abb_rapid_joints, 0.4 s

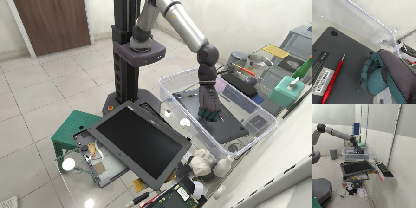R joints 24 43 17 67 -32 39 33, 715 -180 19, -1 0 -100, 88 -48 -1, 0, tips 18 39 106, 20 52 108, 7 45 64, -10 42 57, -21 41 52. Torso joints 523. Camera 878 -664 503, -48 53 -70, 65 75 12
MoveAbsJ [23.9,43.0,17.1,67.1,-32.5,38.6,33.3], vmax, fine, tool0;
g_MoveTo 0.0;
Set_thumb [17.8,39.2,106.2];
Set_index [19.5,52.2,107.6];
Set_middle [6.8,44.9,64.0];
Set_ring [-10.4,42.1,57.3];
Set_little [-21.4,40.9,52.4];
Set_torso [522.6];

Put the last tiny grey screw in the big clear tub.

MoveAbsJ [23.6,43.5,16.5,67.9,-32.8,37.3,34.0], vmax, fine, tool0;
Set_thumb [18.2,42.4,104.9];
Set_index [20.2,48.4,105.0];
Set_middle [6.8,44.9,63.9];
Set_ring [-10.7,42.5,56.9];
Set_little [-20.9,40.4,53.2];
